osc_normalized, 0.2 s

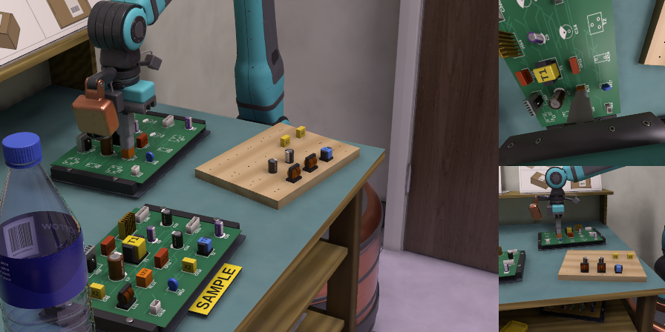R 653 107 904, 1 0 -100, -21 98 0, 0. Camera 1655 1109 1582, -72 -52 -46, -58 82 -2

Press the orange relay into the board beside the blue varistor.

[0.001, 0.002, 0.079, 0.000, 0.000, 0.000, 1.00]
